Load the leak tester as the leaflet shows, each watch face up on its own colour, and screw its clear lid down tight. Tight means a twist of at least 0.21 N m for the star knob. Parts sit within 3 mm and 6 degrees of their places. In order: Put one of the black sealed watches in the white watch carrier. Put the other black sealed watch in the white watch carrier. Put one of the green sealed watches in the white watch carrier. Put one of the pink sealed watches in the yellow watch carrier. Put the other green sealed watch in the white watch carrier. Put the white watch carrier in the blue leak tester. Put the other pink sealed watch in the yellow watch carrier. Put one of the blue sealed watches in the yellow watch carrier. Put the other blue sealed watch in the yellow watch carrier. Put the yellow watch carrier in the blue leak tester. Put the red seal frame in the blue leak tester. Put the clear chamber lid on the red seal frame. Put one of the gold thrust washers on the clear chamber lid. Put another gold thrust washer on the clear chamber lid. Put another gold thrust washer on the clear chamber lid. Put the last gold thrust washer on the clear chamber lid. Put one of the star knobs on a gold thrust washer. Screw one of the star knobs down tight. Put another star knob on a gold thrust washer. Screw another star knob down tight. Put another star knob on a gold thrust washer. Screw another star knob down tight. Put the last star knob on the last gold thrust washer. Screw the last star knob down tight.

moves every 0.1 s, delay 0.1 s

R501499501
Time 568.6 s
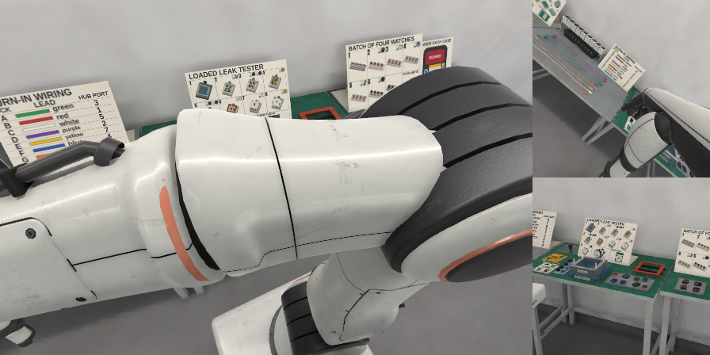C550 R410604287499600500458500591136t521485675i530648677m506649678r482650673l460647646e531530277 E475550

B505498497
B517494489
R501500502 B531489480
B541485474
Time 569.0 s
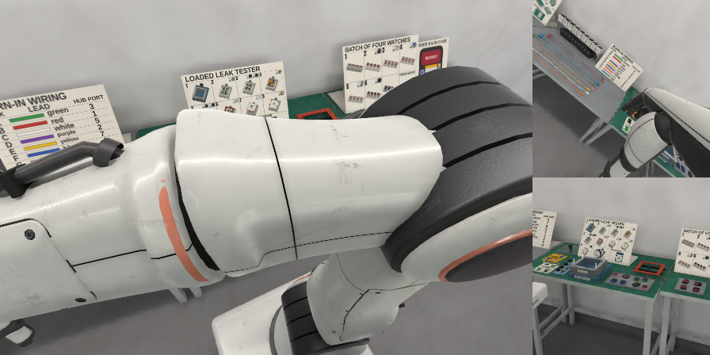C549 R410604287499600501458499591136t521484675i530648677m506649678r482650673l460647646e531530276 E475550

B543484473
B537486476
B525491484
hold
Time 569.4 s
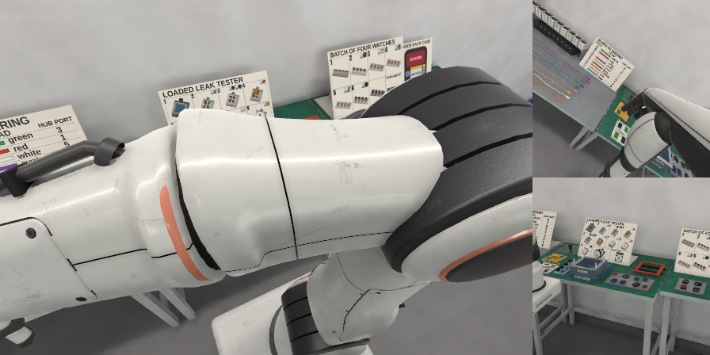C550 R410604286499600499458500591136t521485675i530649677m506649678r482650673l460647646e531531274 E475550

hold
hold
hold
hold
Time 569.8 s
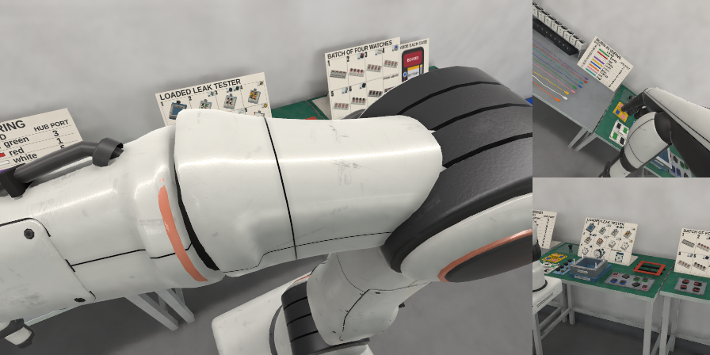C550 R410604286499600500458500591136t521484675i530649677m506649678r482650673l460647646e531530277 E475550

hold
hold
hold
R501502501
R501508501e500508500
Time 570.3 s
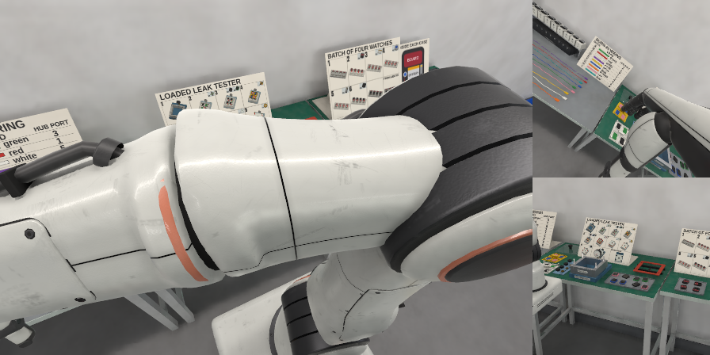C550 R410604287499600500458500591136t521484675i530649677m506649678r482650673l460647646e531531277 E475550

R501515500e500517500
R501522500e500522500
R501526501e499522500
R501525501e499521500
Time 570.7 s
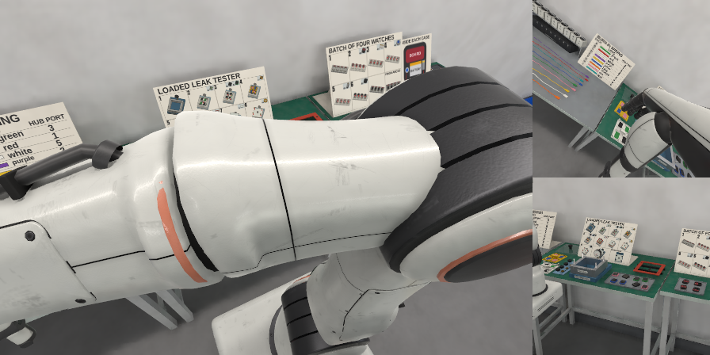C550 R410605286499600500458500591136t521484675i530649677m506649678r482650673l460647646e531529277 E475550

R501521500e500520500
R501518500e500520500
R501518501e500521500
R501520501e500521500
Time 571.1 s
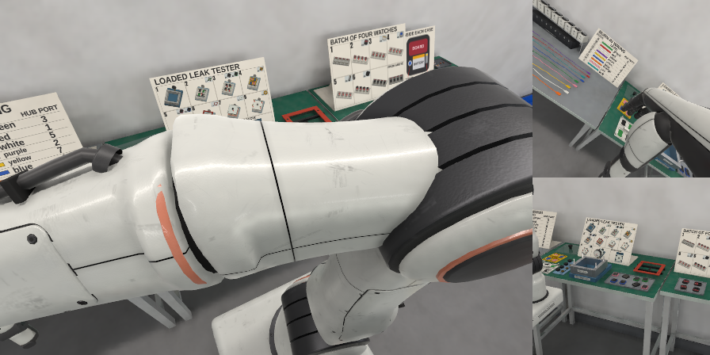C550 R410606287499600500458500591136t521484675i530649677m506649678r482650673l460647646e531531277 E475550

R501520500e500521500
R501519500e500521500
R501517501e500521500
R501513501e500519500
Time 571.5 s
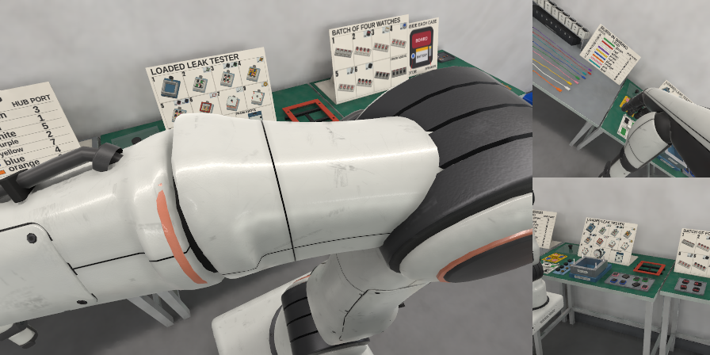C550 R410606286499600500458500591136t521484675i530649677m506649678r482650673l460647646e531529277 E475550

Re500511500
hold
hold
hold
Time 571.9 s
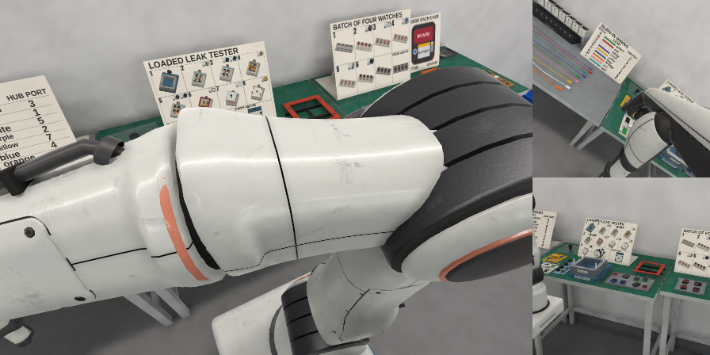C550 R410604287499600500458500591136t521484675i530649677m506649678r482650673l460647646e531531277 E475550

hold
E501500
E516503
E541508
E564513
E570515
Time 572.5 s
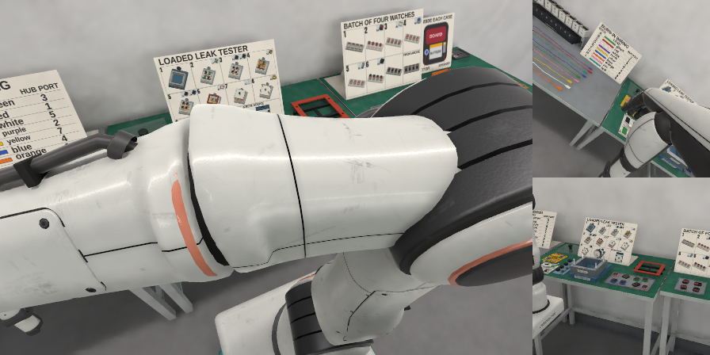C550 R414604292499600500464500593136t521484675i530649677m506649678r482650673l460647646e534530275 E479551

E554511
hold
hold
hold
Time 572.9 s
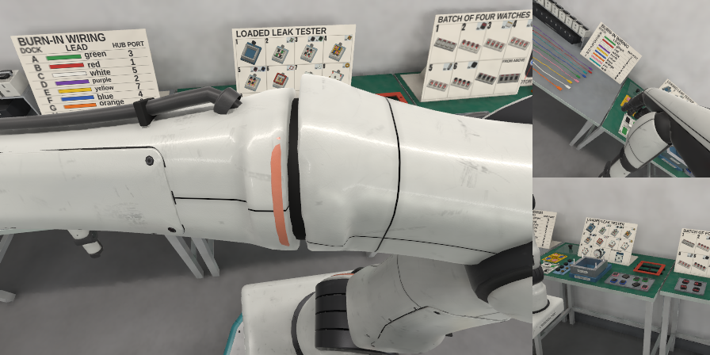C553 R431603313499600500488500599136t521484675i530649677m506649678r482650673l460647646e543529267 E493554

hold
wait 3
Ri499500500m500496500
Ri497500500m500472496r500482502l500495503
Ri494500500m501434475r500445491l503462510
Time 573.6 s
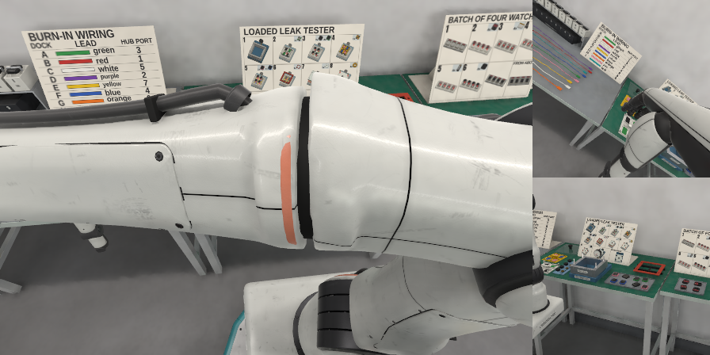C553 R432603314499600500489500599136t521485675i529649677m506646678r482649673l460647646e544529267 E494554

Ri493500499m502424442r502415454l509421491
Rm503449437r504432429l510418449
Rm502482458r502471440l505453435
Rr501495473l500492456
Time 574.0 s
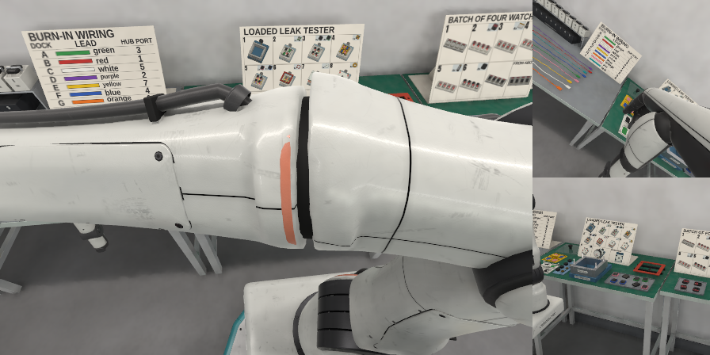C553 R432603314499600500490500599098t521484675i522644678m508563615r485557614l470555617e544529267 E494554

Rm500499495l500504485
Rt500501500i500501500m500500498r501500494l501501493
R505497503t500506501i500495500
R509492508t500511501i500490500
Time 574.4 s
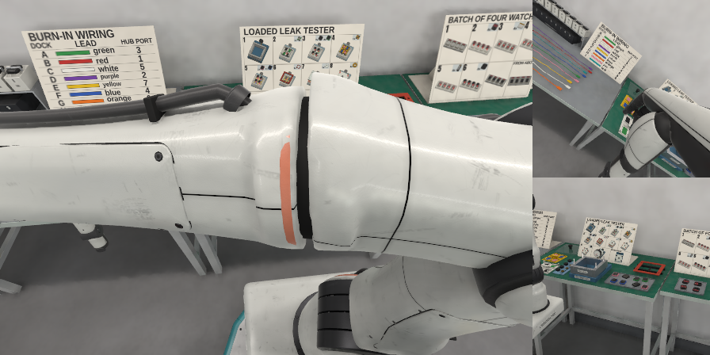C553 R432603315499600500489500599096t522485675i522643678m509562606r486557596l470556587e544529267 E494554

R517489515500501500500t500515501i500488500
R525490521500502500500t500513501i500489500
R535491528500502500500t499512500i499488500
R543492533500502500500t499512500i499489500
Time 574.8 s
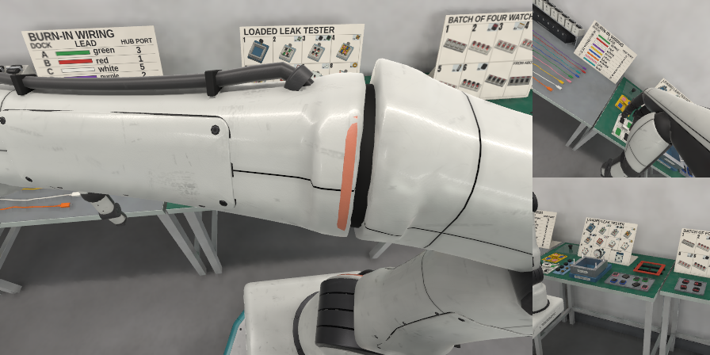C553 R441599322499600500491500600071t522502677i522628678m509562605r486557594l470555585e549530265 E494554

R549493536500503500500t500510500i500489500
R553494539t500510500i500489494
R555495538501503499500t500509499i500488488
R558497537501504499500t500509495i502488481
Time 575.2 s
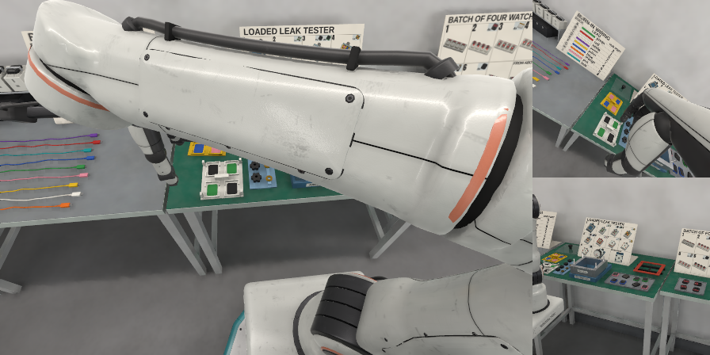C553 R462596338498600499494501600050t521516677i521611674m509562605r486557594l470555585e560532257 E494554

R559498536t500509489i502489485
R559498535502503499500t501509483i501496491
R558499532502503499500t500505489i500498498
R558501531501503499500t501505489i500498499
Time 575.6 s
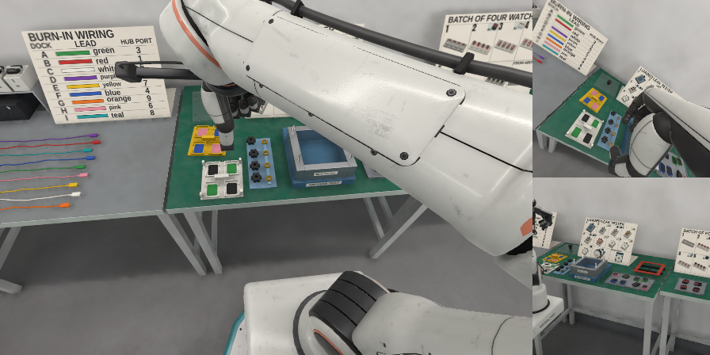C553 R487595354498600499498501600031t522529662i523599656m509562605r486557594l470555585e561535244 E494554

R559502530501503498500t501504494i500497500
R559501529502503498500
R559502527502503499500t501503499i500499500
R562503527501503499500t501503500
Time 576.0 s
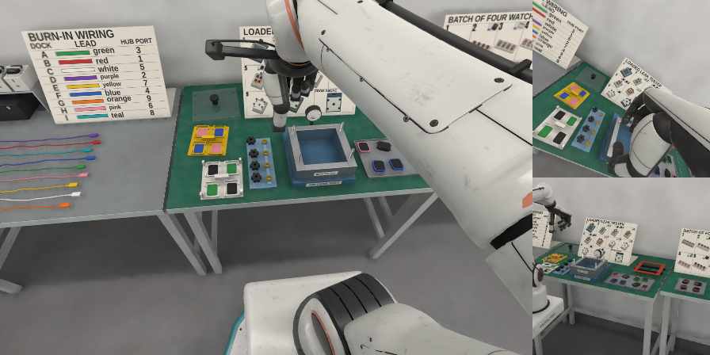C553 R516596368498600499502501600025t523534655i524597656m509562605r486557594l470555585e548536235 E494554

R564505526501503499500
R564506524501504499500t500502500
R564506522501504498500
R565507521501503498500t500501500
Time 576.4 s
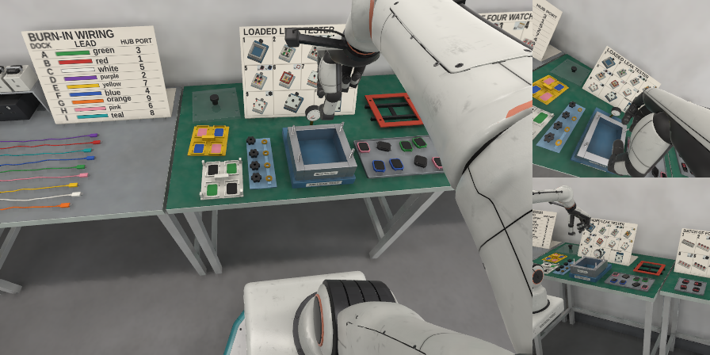C553 R540598377498600499506501600022t524536655i524597656m509562605r486557594l470555585e539534240 E494554

R564509520501503498500
R565511518501503499500
R565512515501503499500
R566514513501503498500
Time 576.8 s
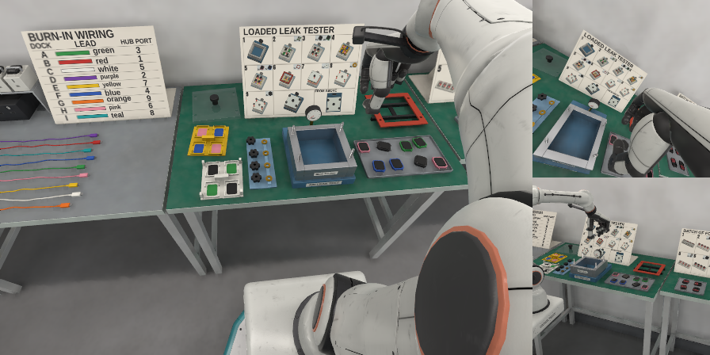C553 R568602385498600499510501600022t524537655i524597656m509562605r486557594l470555585e535530253 E494554

R565517511501504498500
R563521509
R560524507500503499500
R552527504500503499500
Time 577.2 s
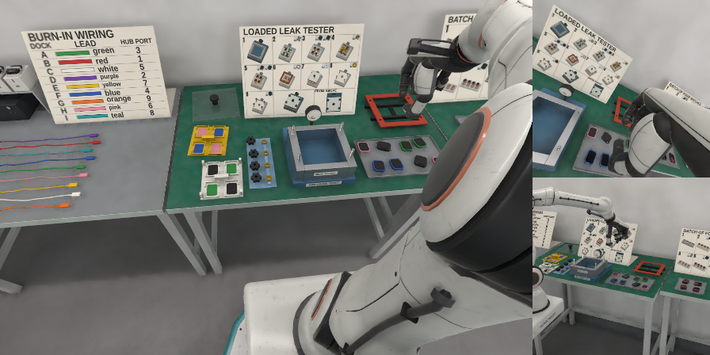C553 R596610389499600500514501599022t524537655i524597656m509562605r486557594l470555585e541529269 E494554

R541529501501503498500
R529529500
R516525499
R507519499
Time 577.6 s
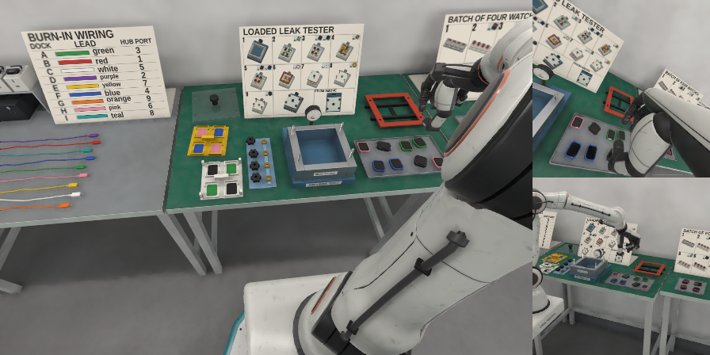C553 R613622390499600500517500599022t524537655i524597656m509562605r486557594l470555585e549531279 E494554

R501511500
R499505500
hold
hold
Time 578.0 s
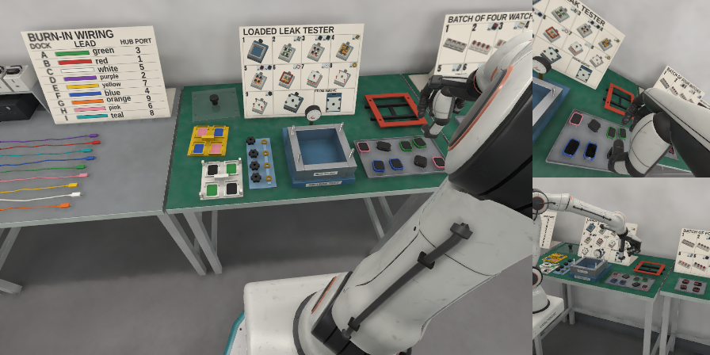C553 R614627390500600500517500599022t524537655i524597656m509562605r486557594l470555585e550531280 E494554

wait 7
R500499499
hold
hold
hold
R501495499500497500500
R502492499500494500500
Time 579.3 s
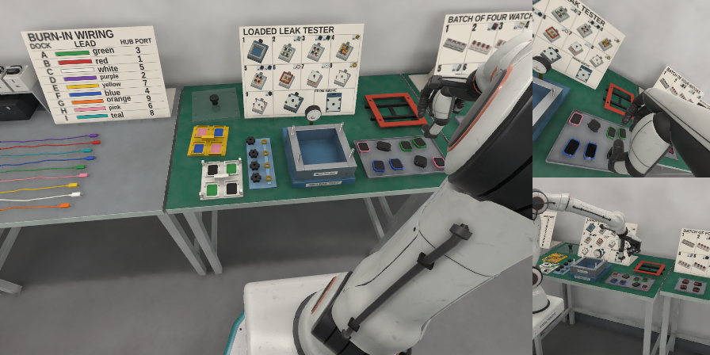C553 R614626390500600500517500599022t524537655i524597656m509562605r486557594l470555585e550531280 E494554

R503492499500490501500
R505494499500486501500
R507496499501481500500
R509497499501478500500
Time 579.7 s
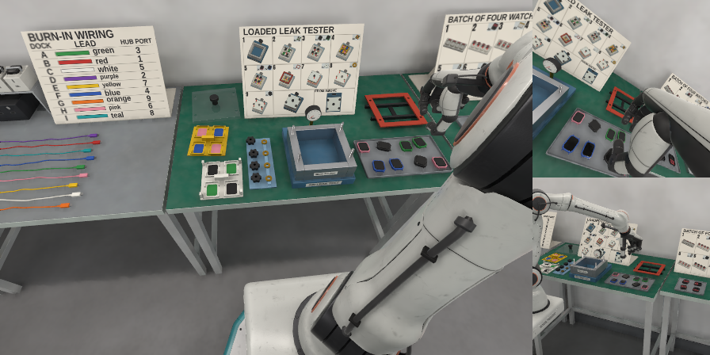C553 R615624390500600500502500600022t524537655i524597656m509562605r486557594l470555585e553532282 E494554

R511500498500476501500
R513503498500474501500
R513507498500473501500
R513510498500474502500
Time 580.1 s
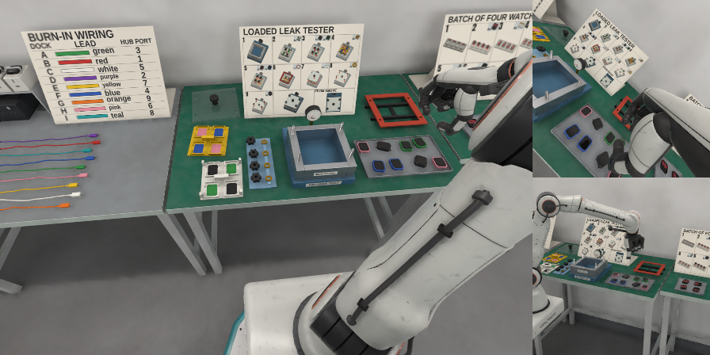C553 R620624389501600501466499594022t524537655i524597656m509562605r486557594l470555585e563536289 E494554

R513514498500474502500
R513518498499474501500
R512525498499474501500
R511530499499474501500
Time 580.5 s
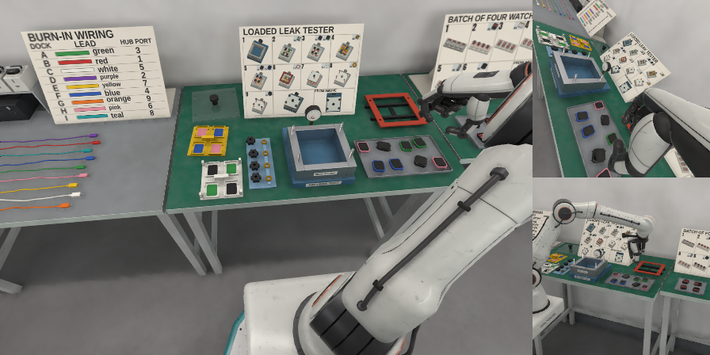C553 R625629388500600502432499573022t524537655i524597656m509562605r486557594l470555585e576544300 E494554

R510537499499476501500
R508541499499480500500
R504540498499488500500
R501532499500495500500
